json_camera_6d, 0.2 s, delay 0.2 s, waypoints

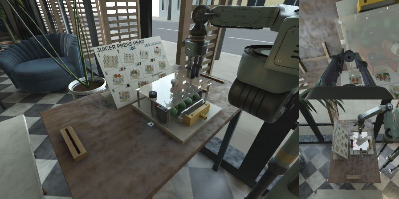R 204 -126 705, 1 84 54, -87 28 -41, 29. Base. Camera 422, -1 -84 -54
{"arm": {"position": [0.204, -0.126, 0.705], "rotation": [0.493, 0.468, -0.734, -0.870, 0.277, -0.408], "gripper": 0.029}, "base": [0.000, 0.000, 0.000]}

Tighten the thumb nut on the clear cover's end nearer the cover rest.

{"arm": {"position": [0.205, -0.127, 0.704], "rotation": [-0.355, 0.512, -0.782, -0.935, -0.183, 0.305], "gripper": 0.020}, "base": [0.000, 0.000, 0.000]}
